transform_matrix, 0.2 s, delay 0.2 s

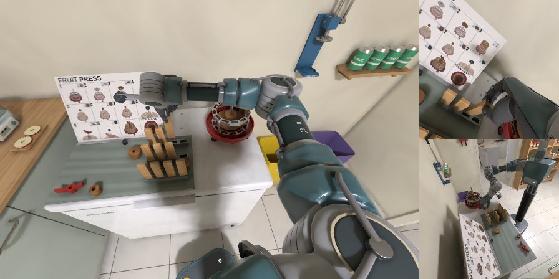R 614 -95 183, 1 -1 -100, 94 -35 1, 7, tips 15 35 124, 24 56 125, 7 57 125, -9 40 62, -20 38 55. Base. Camera 123 -38 615, 56 -29 -77, -46 -89 0
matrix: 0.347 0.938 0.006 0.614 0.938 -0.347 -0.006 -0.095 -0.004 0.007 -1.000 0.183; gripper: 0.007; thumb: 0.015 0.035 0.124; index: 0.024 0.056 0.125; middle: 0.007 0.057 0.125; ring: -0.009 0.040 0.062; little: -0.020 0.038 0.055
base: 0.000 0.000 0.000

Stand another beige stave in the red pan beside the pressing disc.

matrix: 0.346 0.938 0.006 0.615 0.938 -0.346 -0.006 -0.107 -0.003 0.008 -1.000 0.189; gripper: 0.000; thumb: 0.017 0.053 0.118; index: 0.022 0.047 0.122; middle: 0.006 0.049 0.122
